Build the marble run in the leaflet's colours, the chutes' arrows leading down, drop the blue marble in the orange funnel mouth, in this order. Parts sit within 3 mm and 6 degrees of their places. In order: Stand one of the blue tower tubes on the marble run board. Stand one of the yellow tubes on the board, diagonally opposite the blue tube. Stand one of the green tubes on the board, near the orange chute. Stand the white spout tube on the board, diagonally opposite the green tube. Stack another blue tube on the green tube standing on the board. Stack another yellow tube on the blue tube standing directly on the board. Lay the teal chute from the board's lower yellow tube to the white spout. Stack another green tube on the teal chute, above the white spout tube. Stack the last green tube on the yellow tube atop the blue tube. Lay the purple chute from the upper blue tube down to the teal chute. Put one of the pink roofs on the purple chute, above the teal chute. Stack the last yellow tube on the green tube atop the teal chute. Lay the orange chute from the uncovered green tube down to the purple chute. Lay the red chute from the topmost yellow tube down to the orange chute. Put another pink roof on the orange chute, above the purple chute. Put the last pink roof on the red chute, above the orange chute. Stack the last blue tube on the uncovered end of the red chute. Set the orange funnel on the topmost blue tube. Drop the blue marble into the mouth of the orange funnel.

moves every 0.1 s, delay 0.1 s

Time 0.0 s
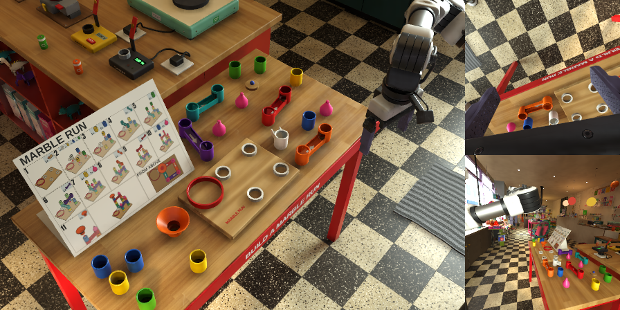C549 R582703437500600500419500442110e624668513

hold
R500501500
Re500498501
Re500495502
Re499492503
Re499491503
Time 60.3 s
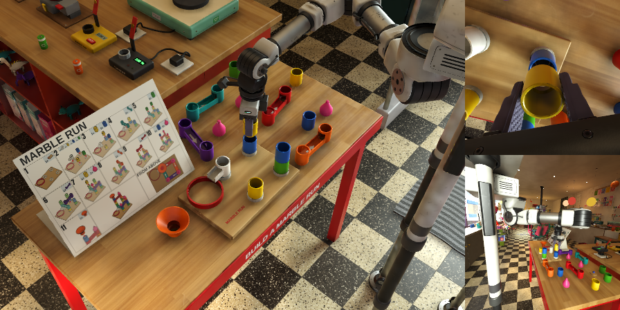C549 R512760501499600499519501598041e582686557

R500501500
R500505500
R500510500500500499500
R500511500
R500509500
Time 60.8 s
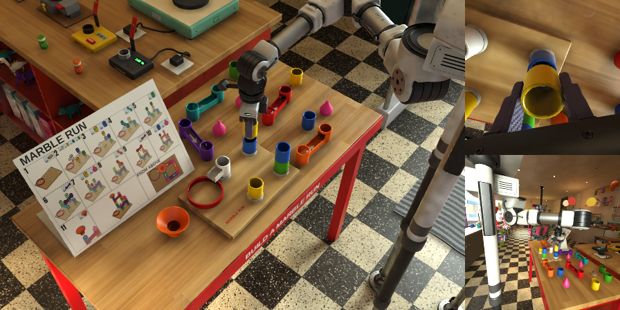C549 R512762501500600499519501598041e581686557

R500506500
R500505500
R500505500
R500505500
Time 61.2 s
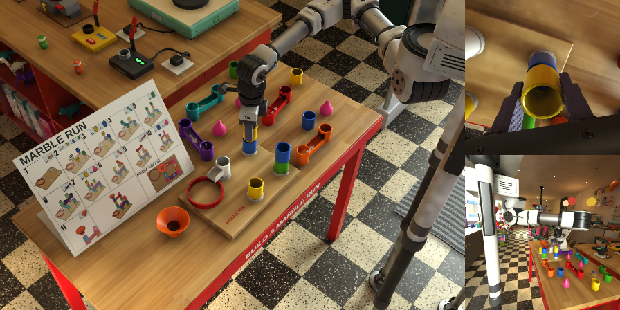C549 R512765501500600499519501598041e581688557

R500505500
R500504500
hold
hold
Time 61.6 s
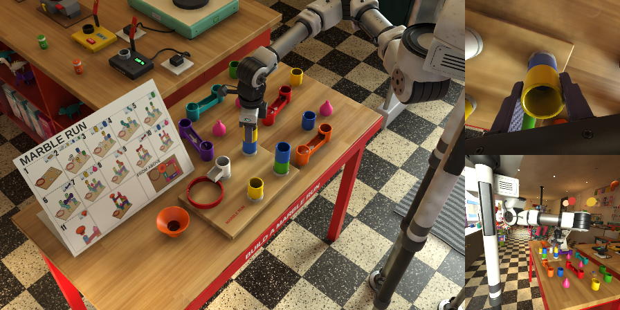C549 R512767501500600499519501598041e581689557

R500501500500500500521
hold
hold
R500501500
hold
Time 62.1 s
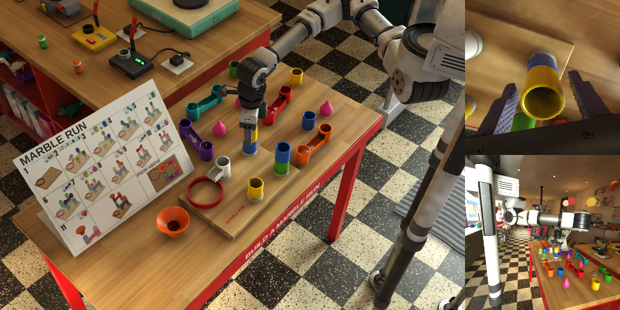C549 R512767501500600499519501598062e581689557

hold
R500493500
R500480500
R492472503500497500500
R477472507500493500500
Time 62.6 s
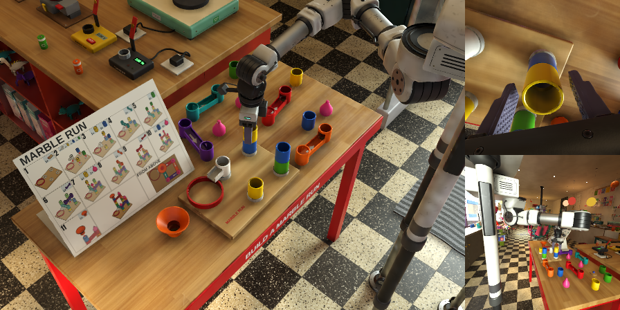C549 R512763501500600499519501598062e581687557

R462483514500486500500
R452498523500479500500
R452509534500473500500
R459513545500469500500
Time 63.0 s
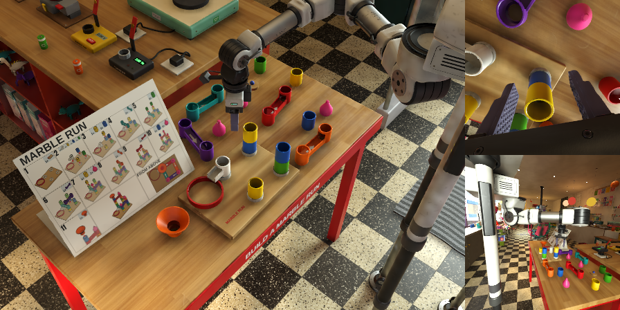C549 R499756507500600499500501600062e574684554

R469513554500467501500
R476513559500467501500
R482513559501469500500
R485513556501473500500
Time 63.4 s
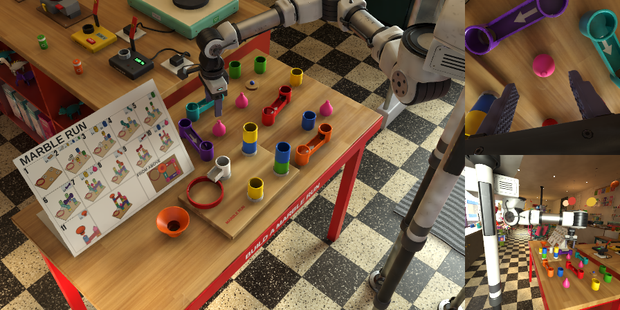C549 R485762528501600499456501590062e569688553

R488513549501478501500
R490513540500484501500
R492513530501489500500
R495513520501494500500
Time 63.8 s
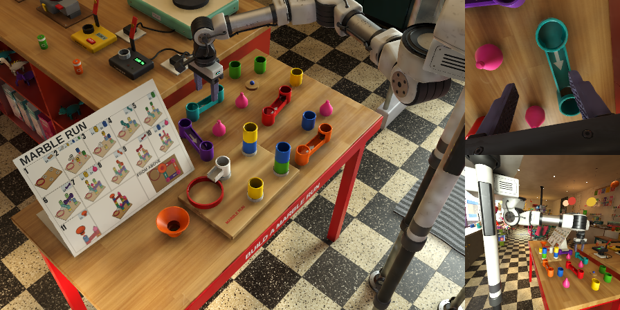C549 R479768548501600499430501571062e567692551

R497510511501497500500
R499505506
R500501502
hold
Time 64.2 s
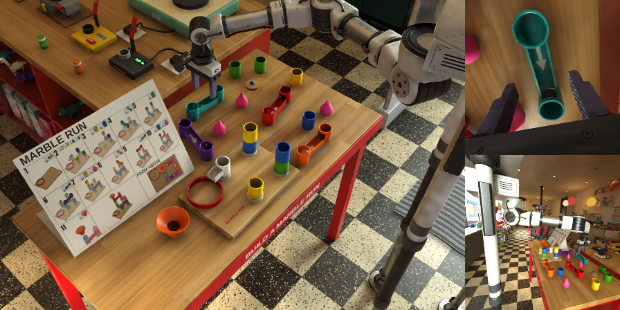C549 R477772553501600499425501566062e565694550

hold
R500512500
R500525500
R500533500
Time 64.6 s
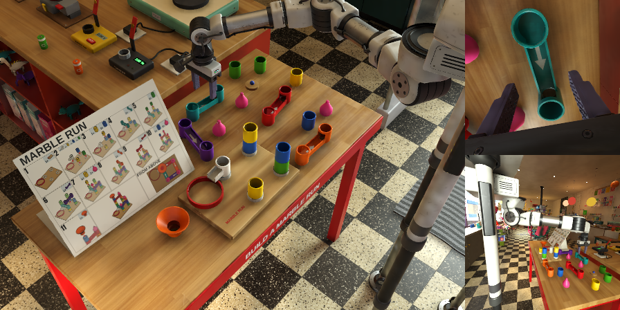C549 R478773554501600500425501567062e565695550

R500530500
R500523500500500501500
R500515500
R500507500
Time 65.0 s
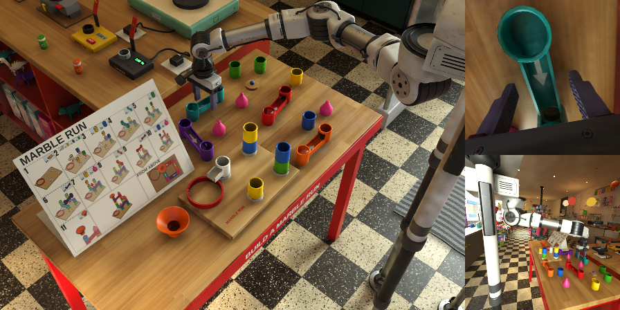C549 R478784553501600499425501567062e563701548

hold
hold
hold
R500500500500500500460
R500500500500500500460
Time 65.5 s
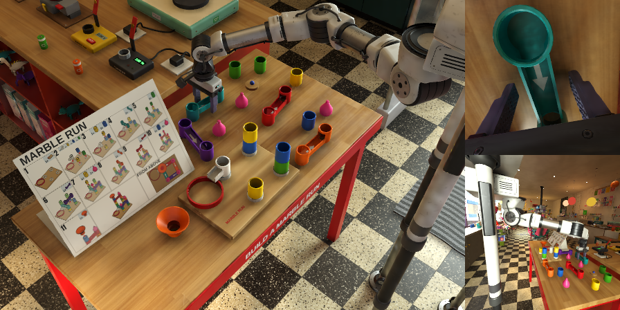C549 R478787553500600499425501567062e563702548

R500500500500500500460
R500500500500500500460
R500500500500500500460
R500500500500500500470
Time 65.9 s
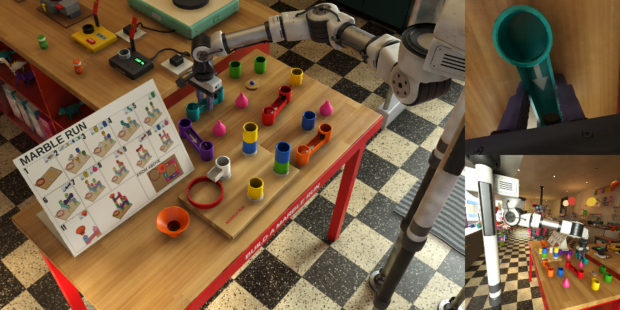C549 R478787553500600499425501567030e563702548

R500498500
R501487499500498500500
R501472497500494500500
R503458490500488500500
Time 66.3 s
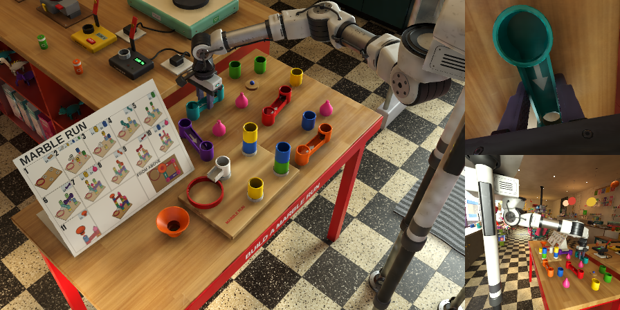C549 R478784553500600500424500565030e564701549

R506451479499483499500
R510454466499477499500e512477507
R514461455499473500500
R517472446500470500500
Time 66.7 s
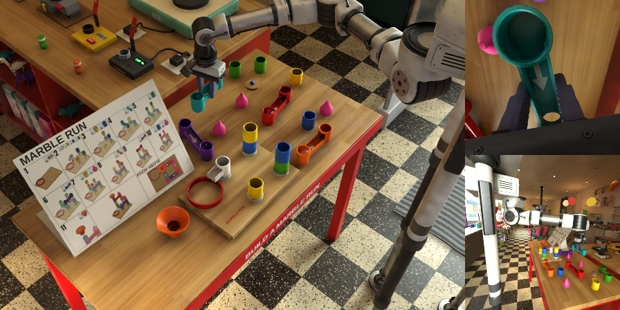C549 R481764543500600499409500542030e568691552

R518481442500468499500
R518487439500467499500
R519491438499466499500
R519494438499466499500
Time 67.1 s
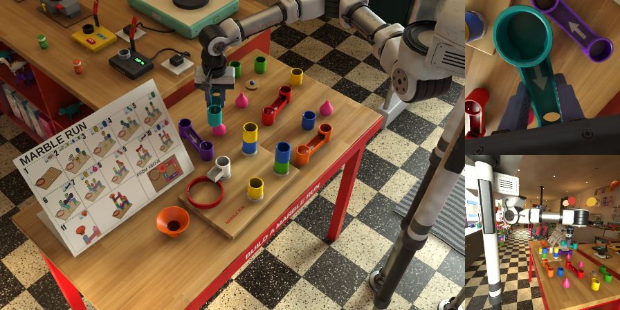C549 R488756519500600500400500497030e571685553

R519495438499467499500
R519496437499468500500
R519497438500470500500
R518500442500474500500
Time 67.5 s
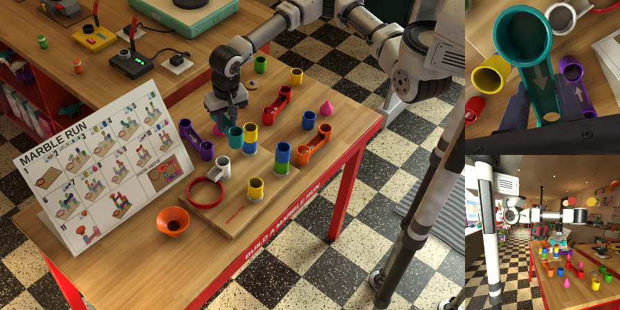C549 R495754497500600500410499457030e566683551

R516504448500478499500
R513509457499484499500
R510513467499488500500
R507515479499493500500
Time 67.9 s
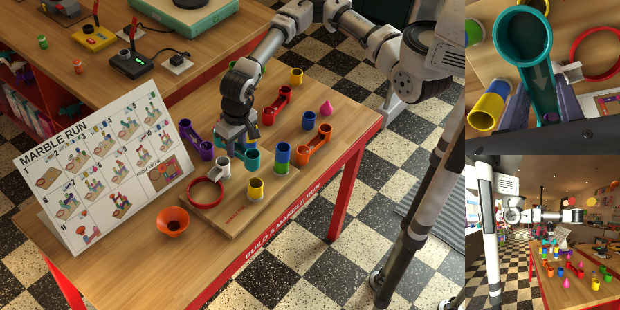C549 R503756474500600500430500429030e557683545

R503515489500496500500
R501509496500498500500
R500503499
hold
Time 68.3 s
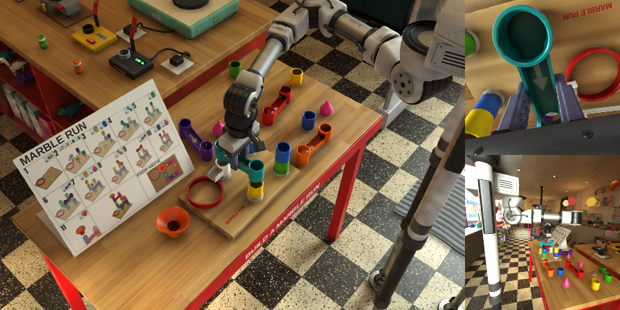C549 R504761469500600499434499425030e553686543

hold
R500505500
R500511501
R500512501
R500509500
